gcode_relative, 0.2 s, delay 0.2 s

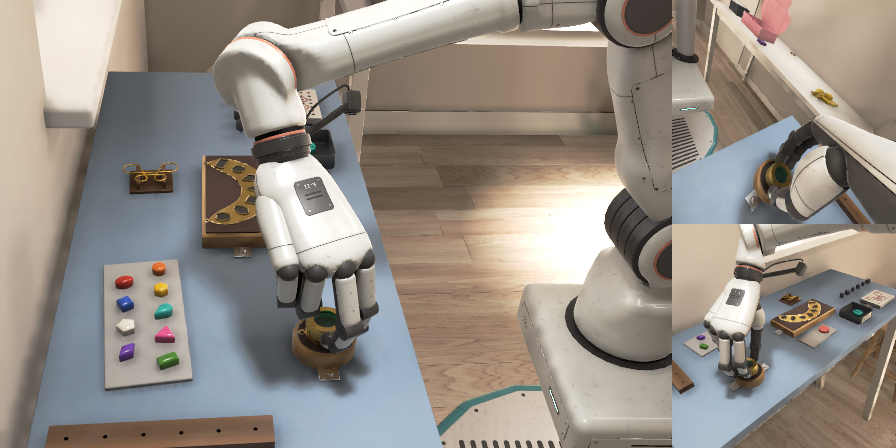R 518 152 49, -1 -1 -100, -47 89 0, 37, tips 22 37 176, 34 96 178, 9 96 177, -15 60 80, -31 59 72. Base. Camera 596 865 684, -9 -81 -57, -100 6 8

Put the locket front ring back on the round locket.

G91 G1 X-0.4 Y0.0 Z0.1 A0.0 B0.0 C-19.4 S22.6
